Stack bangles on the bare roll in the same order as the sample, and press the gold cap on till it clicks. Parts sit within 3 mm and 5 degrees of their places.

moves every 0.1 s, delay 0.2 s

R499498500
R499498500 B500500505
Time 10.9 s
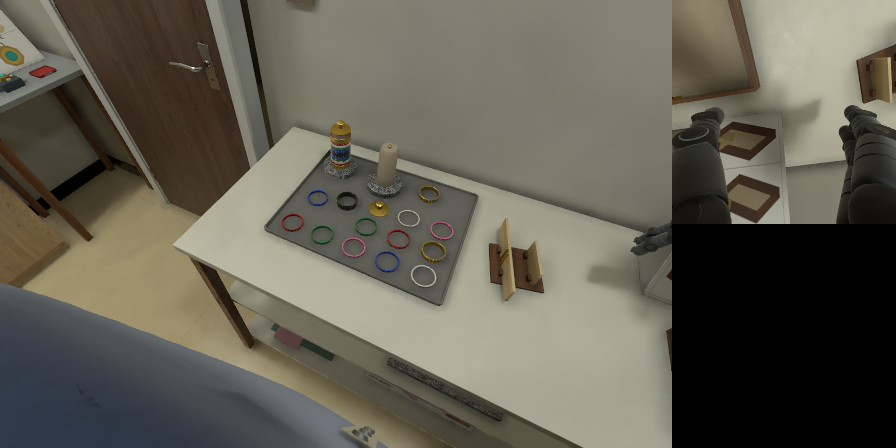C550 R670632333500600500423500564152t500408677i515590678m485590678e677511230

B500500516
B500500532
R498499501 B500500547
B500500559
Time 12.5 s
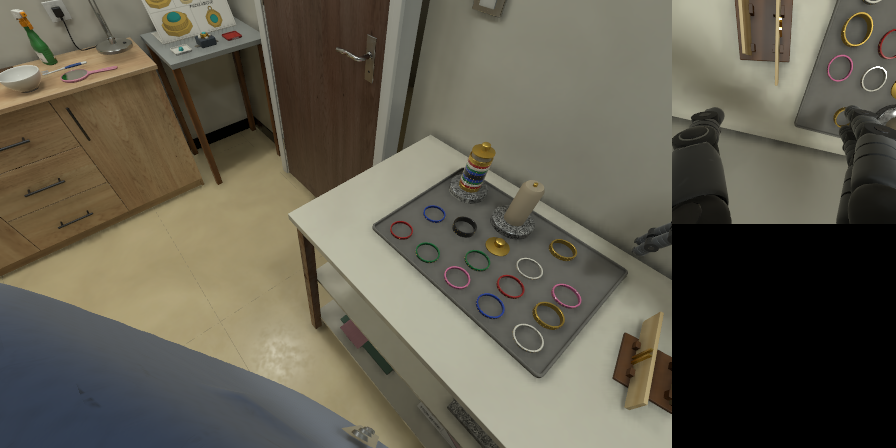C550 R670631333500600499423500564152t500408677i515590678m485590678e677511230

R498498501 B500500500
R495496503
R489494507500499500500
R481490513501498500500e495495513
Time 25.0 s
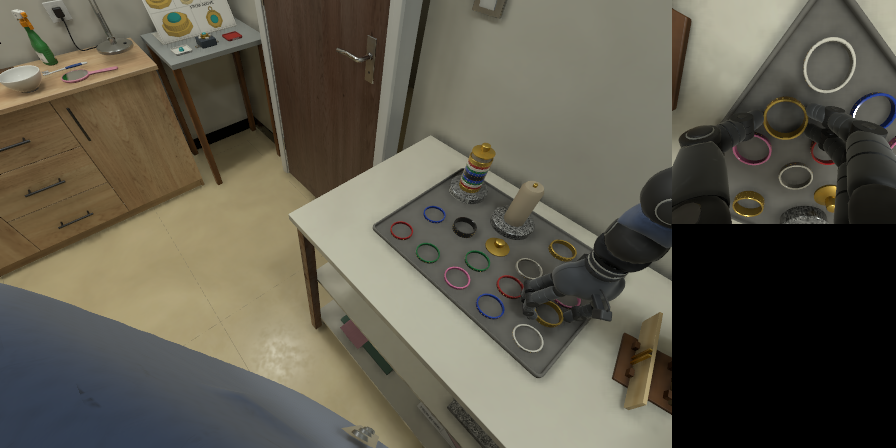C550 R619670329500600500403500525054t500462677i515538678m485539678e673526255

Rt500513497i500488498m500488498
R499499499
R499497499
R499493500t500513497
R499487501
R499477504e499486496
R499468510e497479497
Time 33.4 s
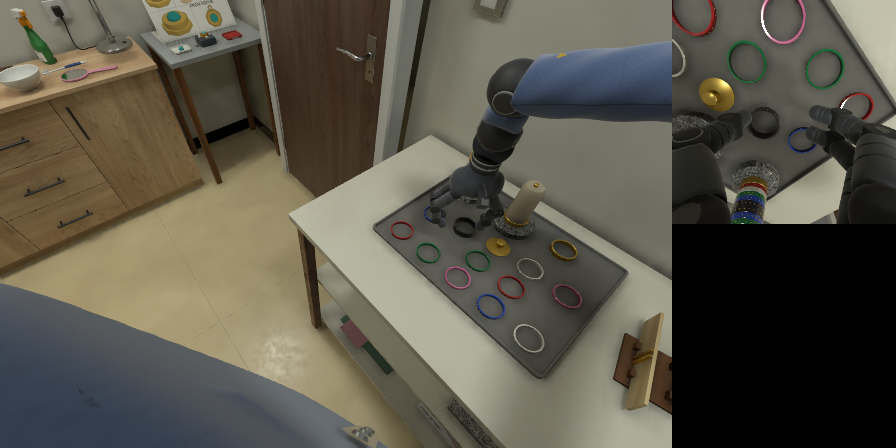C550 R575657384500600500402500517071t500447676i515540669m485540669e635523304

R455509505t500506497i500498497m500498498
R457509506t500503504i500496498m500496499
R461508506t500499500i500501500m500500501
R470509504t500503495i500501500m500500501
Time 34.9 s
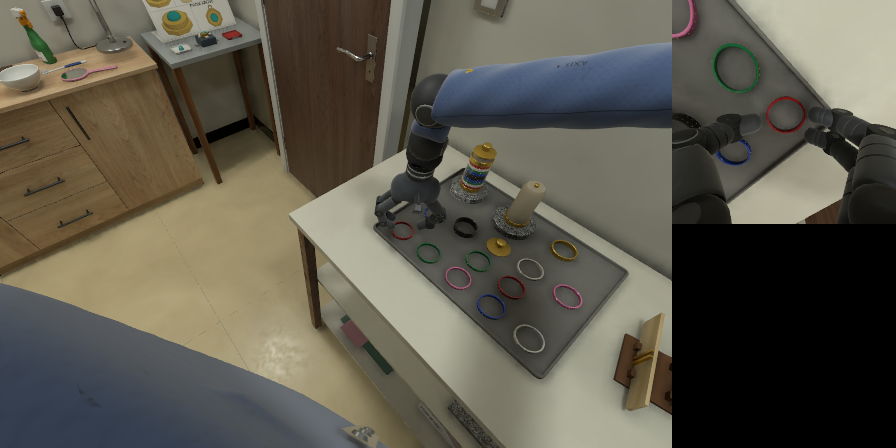C550 R546665387500600500402499517054t500461664i515537665m485538665e616532318

R499505503
R499508502
R499509500500500499500
R498510499
R498509500e496506503
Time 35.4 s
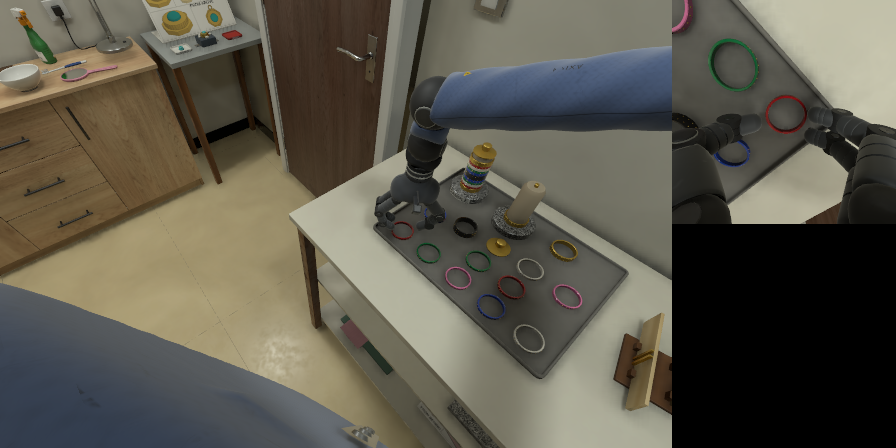C550 R546668388500600500402500517054t500461664i515537665m485538665e615534319

R499507500e497503502
R500505500e499504501
hold
hold
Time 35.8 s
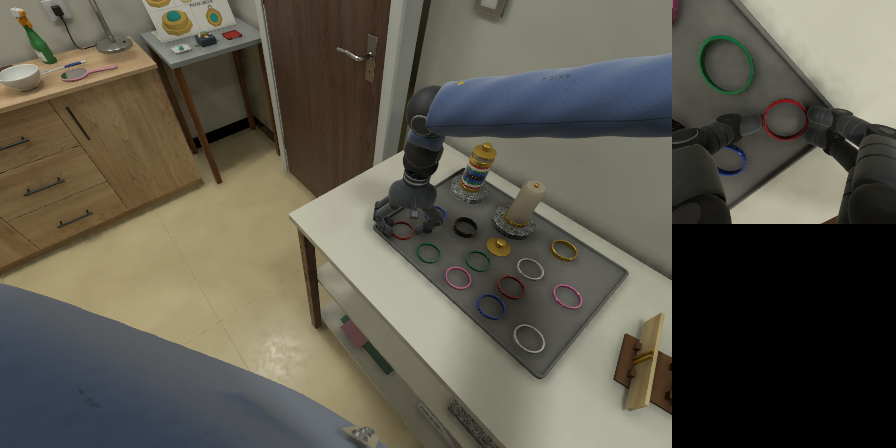C550 R546672388500600500402500517054t500461664i515537665m485538665e614535320

Rt500502497i500496495
Rt500505495i500495495
hold
Rt500501501i500500501m500498500
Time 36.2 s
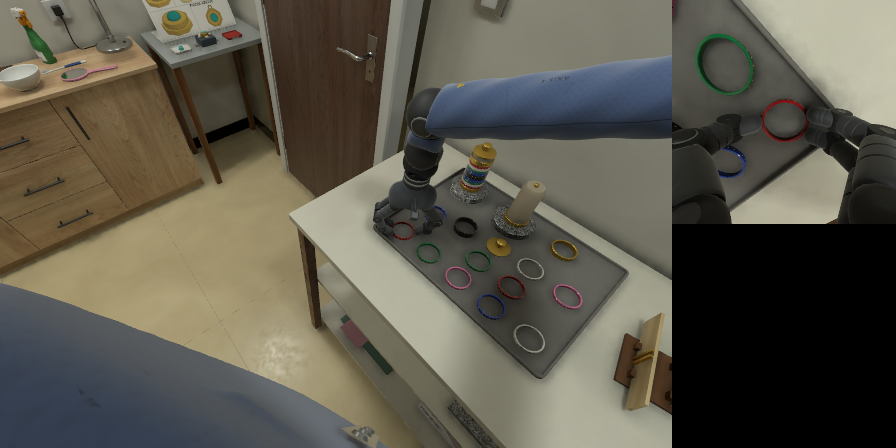C550 R546672388500600500402500517051t500462662i515535662m485538665e614536320

Rt500500503i500498500m500497499
R499497499
R499496499t500501500m500497498
R499493500t500503498i500498498
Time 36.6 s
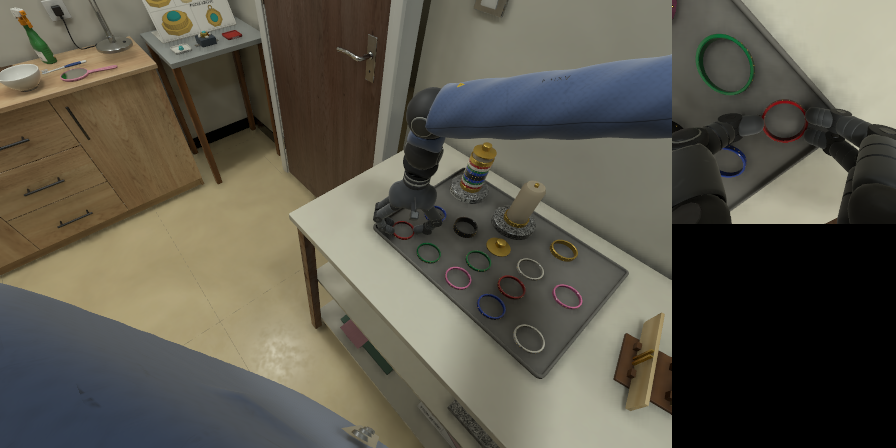C550 R546672388500600500402500517049t500464661i515534661m485537665e614536320

R500488500
R506476500t500503498m500498498
R514467500t500504498i500497499m500497498
R527461501499502500500i500496499m500496498
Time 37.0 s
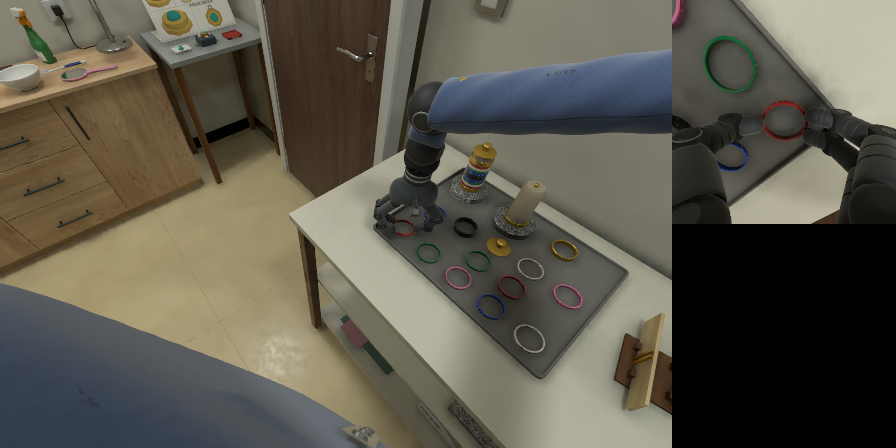C550 R546668388500600500402500517048t500464661i515534660m485535664e614534319

R539462503499503500500t500505498e519473483
R547465504499503499500t500506497i500495499m500495498e521475481
R550468504500504499500t500507497e522479480
R551471503500504499500
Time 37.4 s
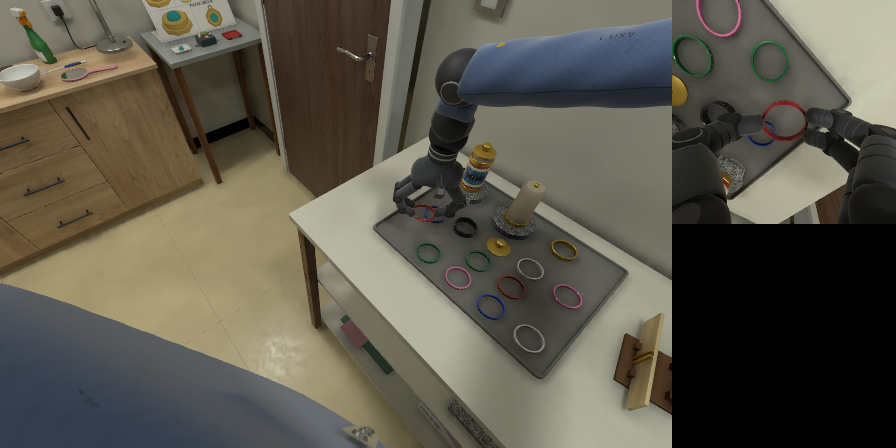C550 R559654389500600500402500520048t500464660i515534660m485536663e621524314

R552473503499504499500t500508497i500494499m500494498
R553475504499504499500
R554476505500504499500t500509496i500493498m500493497
R554479504500504499500e514489484
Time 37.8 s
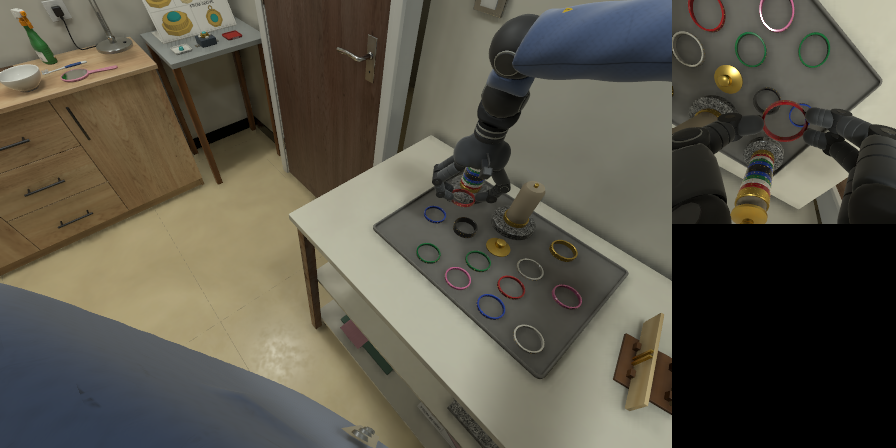C550 R581642391501600500403501526048t500464660i515534661m485536663e630516305

R554481504500504499500e510489487
R555484504499504498500t500511495i500492497m500491497e509494489
R553487504499503498500e509499491
R544494504500502499500e507501494
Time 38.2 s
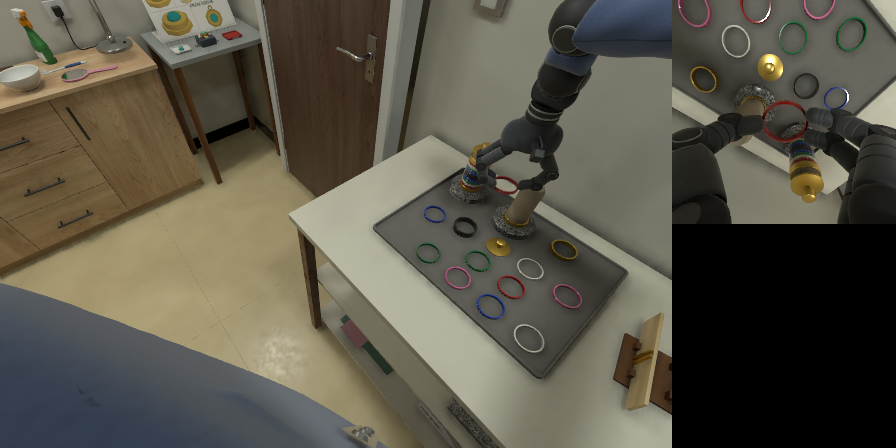C550 R604634393502600499405502531048t500464660i515534661m485536663e637510297

R532499502
R516500501
hold
hold
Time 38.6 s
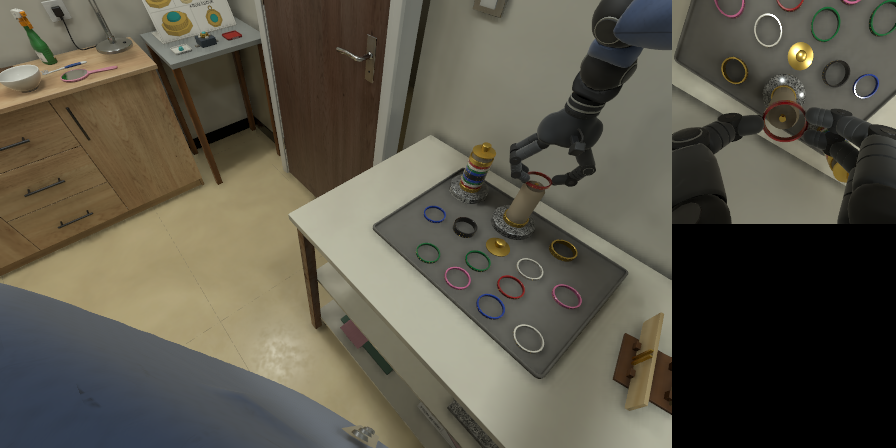C550 R621632394502600499406502533048t500464660i515535661m485536663e640509293

hold
hold
R498503499
R497506498
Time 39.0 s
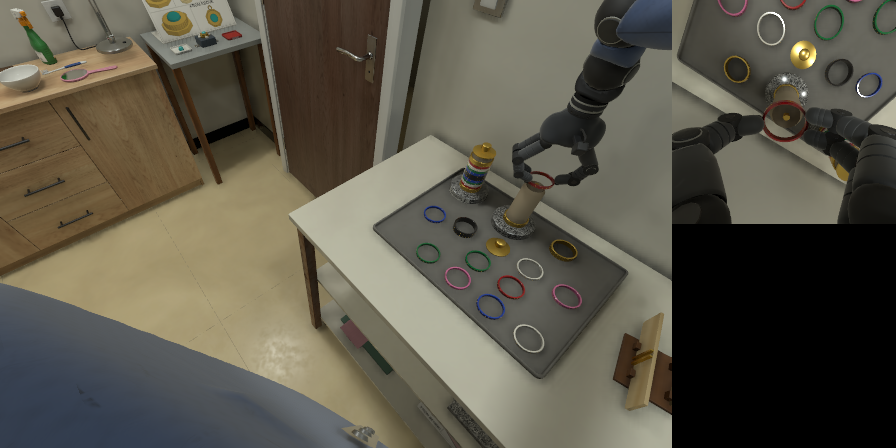C550 R621632394503600499406503533048t500464660i515535661m485536663e641509293

R497510499
R498513500
R498520499
R498526499
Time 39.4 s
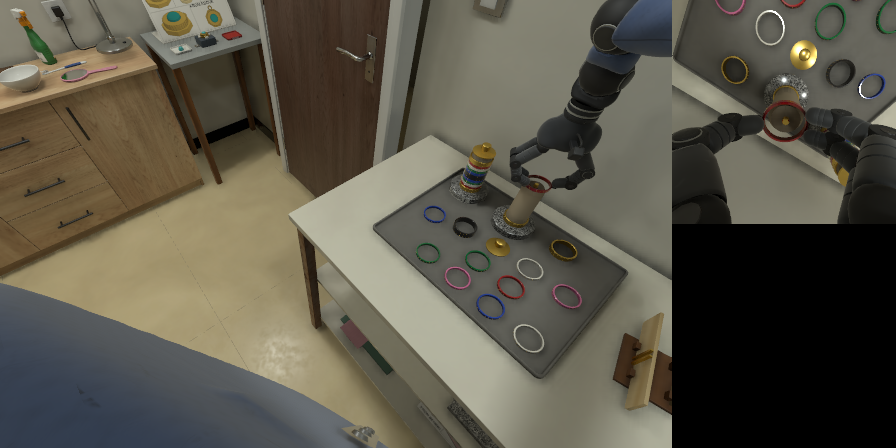C550 R621635394503600499406503533048t500464660i515535661m485536663e641511294

R499535499
R499541500e500528509
R498541500e498527510
R498535500t500508496i500494498m500494498
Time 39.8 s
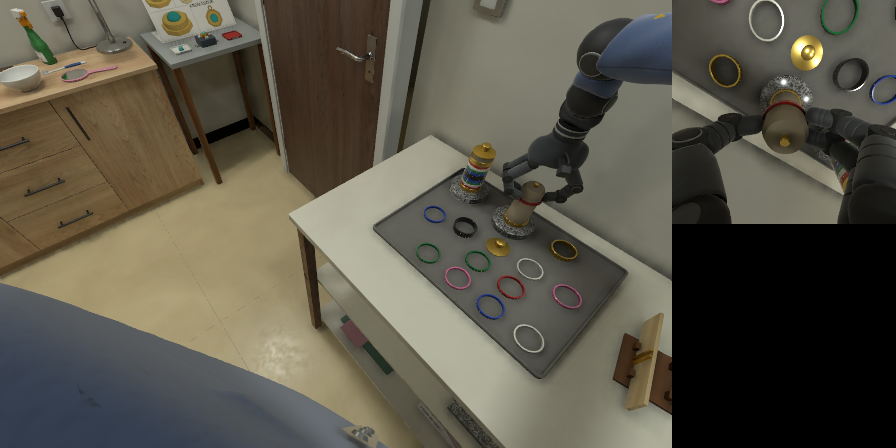C550 R621648394503600499406503533048t500464660i515535661m485536663e642518296

R499525499t500503499i500498500m500498500
R499516499t500499501i500501501m500501501
R499507500t500498503i500502504m500502504
Rt500496506i500502504m500502504
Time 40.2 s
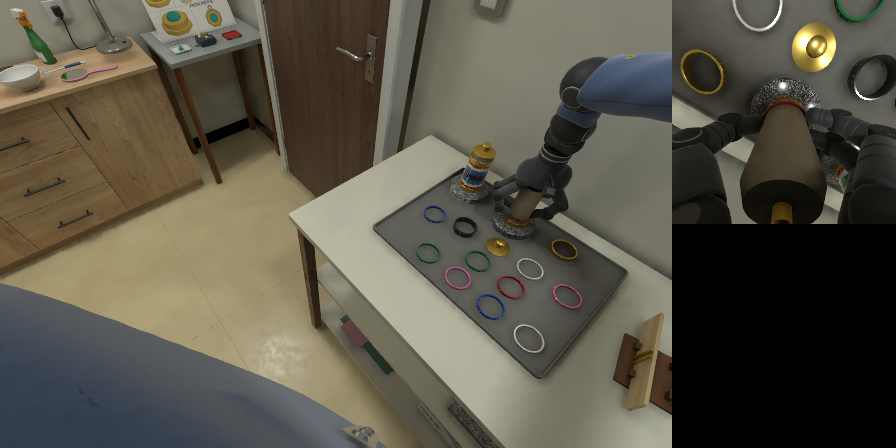C550 R621662394503600499406503533048t500464660i515535661m485536663e642528298

Rt500495507i500504507m500504507
Rt500496506
Rt500497504i500503504m500501502
R498498499i500503504m500501502
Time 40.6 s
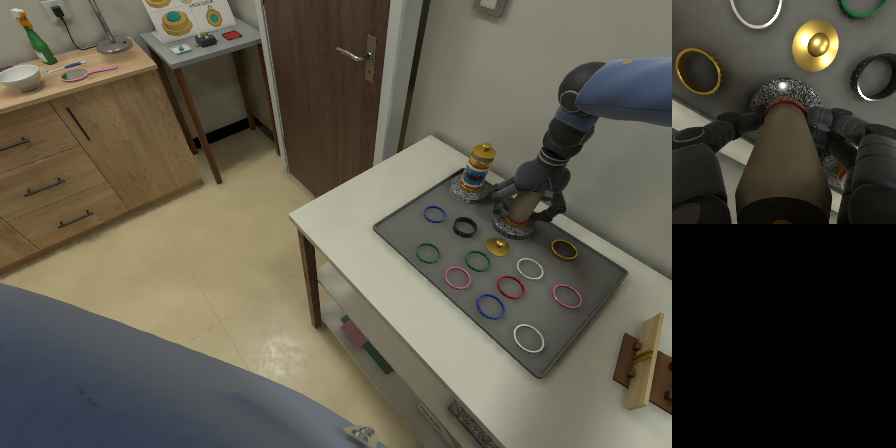C550 R621663394503600499406503533057t500459667i515539667m485540669e642529299

R498490499t500498502i500503504m500502503
R498480497t500498502
R495471489
R492468477
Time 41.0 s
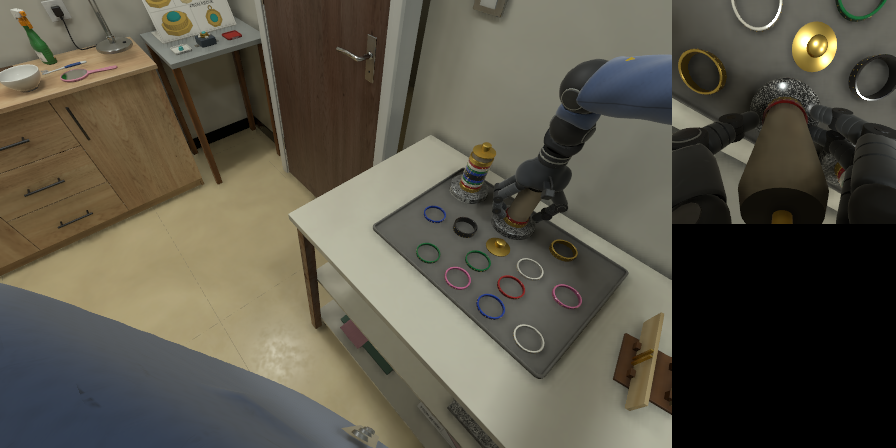C550 R621661394503600499406503533064t500456671i515543673m485543673e642528298

R491476465e517481477
R494487457t500503497i500496494m500496494e521485472
R497501453499501501500t500506492i500495493m500495493
R499511453500501502500i500497496m500497495
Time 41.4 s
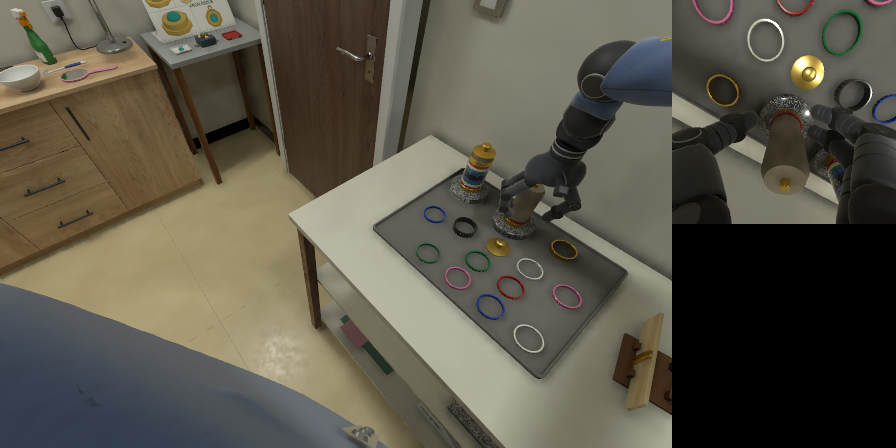C550 R619651383503600500406503533065t500455672i515543673m485543673e647520291

R501519456500500502500t500503499i500499502m500499502
R502522461500500502500t500498501i500499498m500499498
R502520471t500500501i500499499m500499499
R500517482t500503501i500496497m500496497e508511492
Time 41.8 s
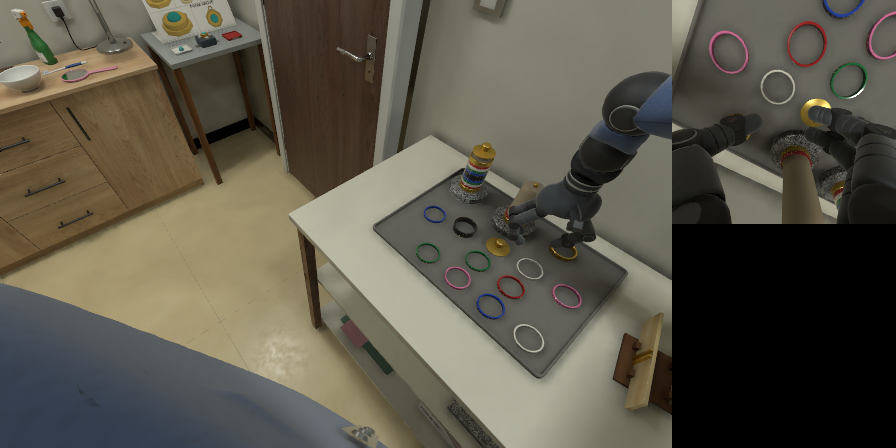C550 R619656364501600500406501534055t500461666i515539669m485539669e658520278

R499509492t500500497i500500498m500500498
Rt500502498i500499499m500499499
R499499499t500499497i500502499m500502499
Rt500499499
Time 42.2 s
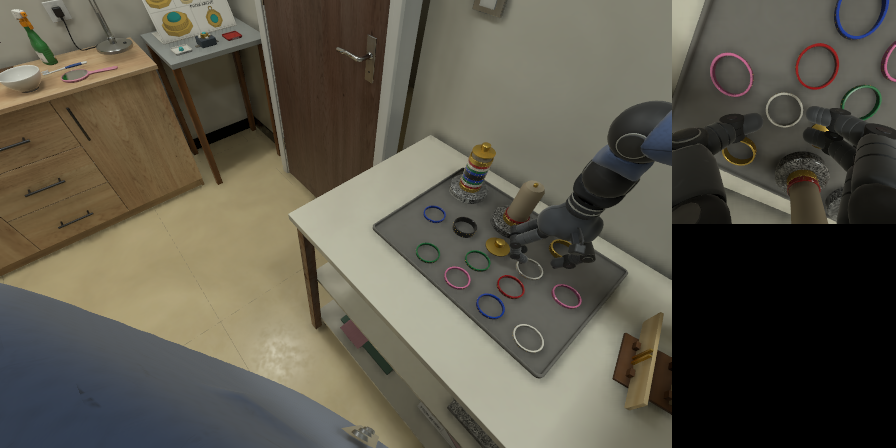C550 R619662358500600500406500534051t500462665i515536665m485536665e662524273

R499500499
R500504500
R500509500
R499515499
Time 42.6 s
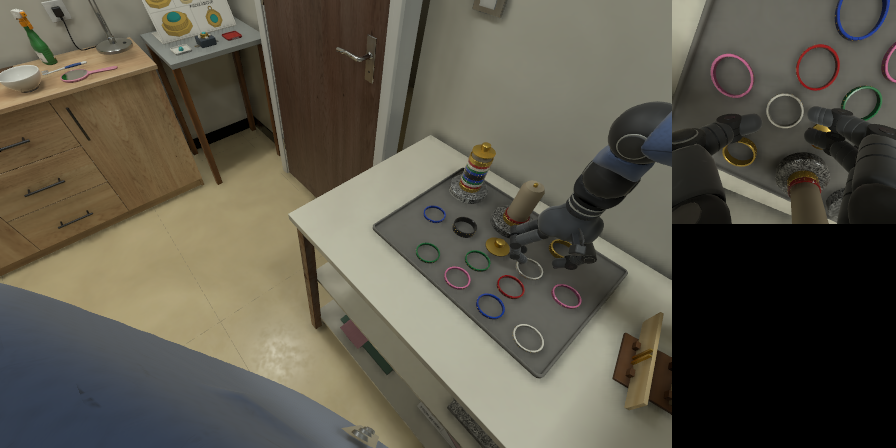C550 R619662358500600500406500534054t500461663i515538665m485538665e663524273

R498517499
R498516500
R499511501
R499507500
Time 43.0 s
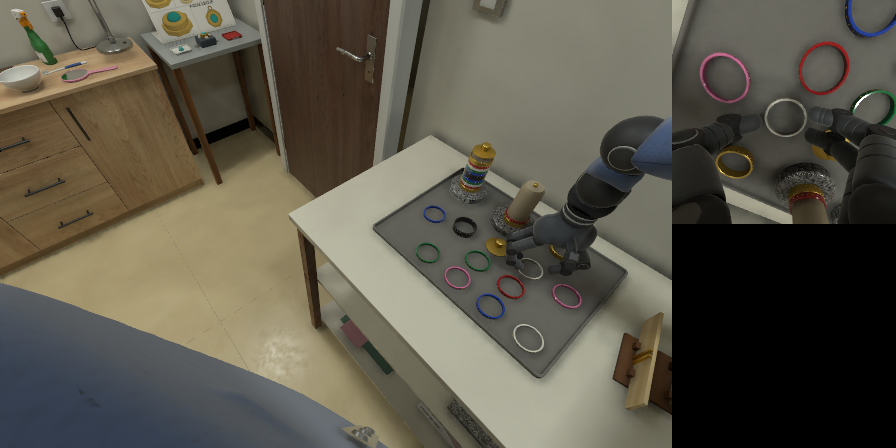C550 R619669357500600500406500534054t500461663i515538665m485538665e663528274

R498505499
hold
R499500500
Ri500496495
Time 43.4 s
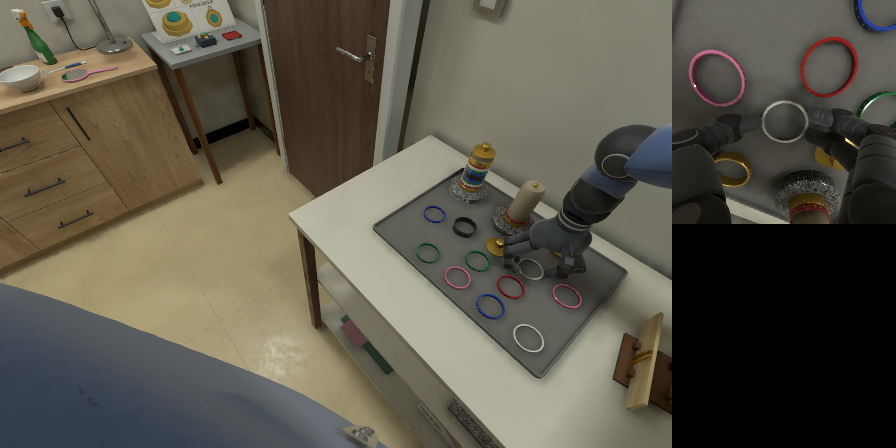C550 R619673357500600500406500534054t500461663i515538665m485538665e663531274

Ri500495495
Ri500495496
Rt500502500i500500501m500498500
Rt500507498i500497500m500495498
Rt500511497i500494499m500491498
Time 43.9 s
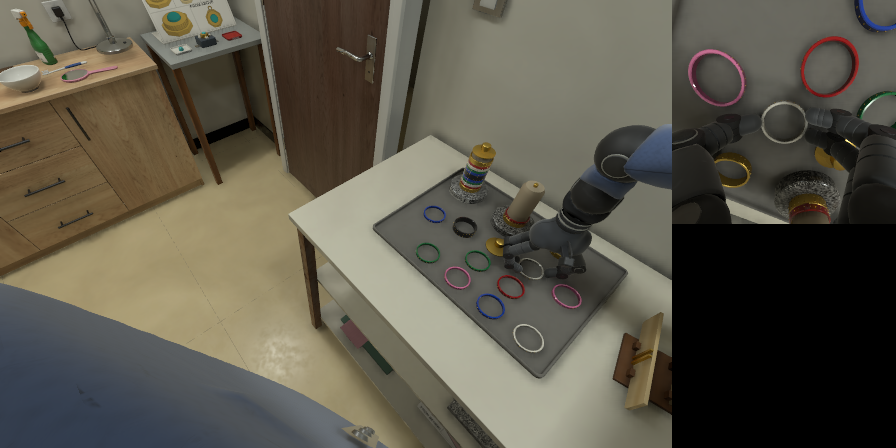C550 R620673357500600500406500534052t500461663i515534660m485538665e663531274

Rt500509497m500492498
R498497500i500493497m500493497
R498496500t500503499i500495497m500496498e499497501
R499492500i500496498m500497499
